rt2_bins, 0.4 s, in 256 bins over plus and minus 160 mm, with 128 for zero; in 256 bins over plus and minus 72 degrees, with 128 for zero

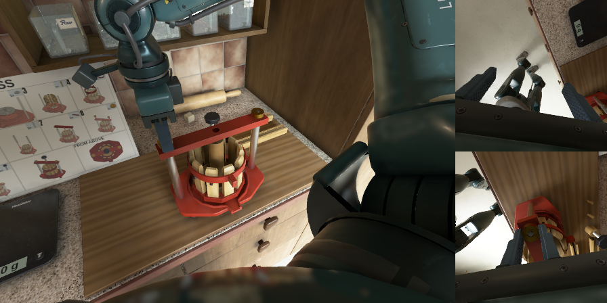R 405 -142 1144, 0 0 -100, 96 -27 0, 26. L 282 280 1244, 0 0 -100, 65 -76 0, 110. Base. Head -38 45. Camera 94 -51 1410, 56 -44 -70, -61 -79 0

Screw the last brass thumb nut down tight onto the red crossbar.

0 128 128 128 128 128 127 162 128 128 128 128 128 128 0 128 128 128 128 128
